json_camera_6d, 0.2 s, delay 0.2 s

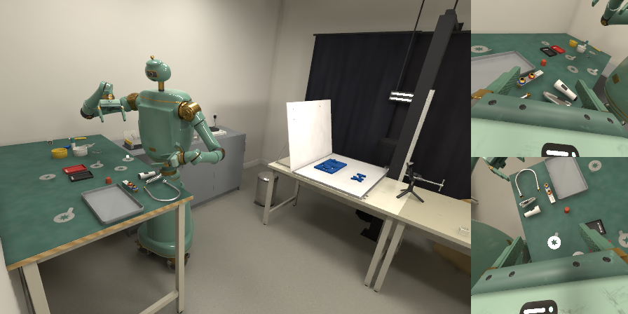R -727 -224 1425, 31 93 -17, -78 15 -61, 110. L -415 21 1286, -98 10 15, 10 -38 92, 110. Base. Camera 663, 8 -93 -35
{"right": {"position": [-0.727, -0.224, 1.425], "rotation": [0.544, -0.324, -0.774, -0.779, 0.149, -0.609], "gripper": 0.110}, "left": {"position": [-0.415, 0.021, 1.286], "rotation": [-0.151, -0.918, -0.366, 0.097, -0.382, 0.919], "gripper": 0.110}, "base": [0.000, 0.000, 0.000]}

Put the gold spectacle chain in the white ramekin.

{"right": {"position": [-0.755, -0.215, 1.430], "rotation": [0.494, -0.315, -0.810, -0.825, 0.123, -0.551], "gripper": 0.091}, "left": {"position": [-0.415, 0.021, 1.287], "rotation": [-0.151, -0.918, -0.366, 0.097, -0.382, 0.919], "gripper": 0.110}, "base": [0.000, 0.000, 0.000]}
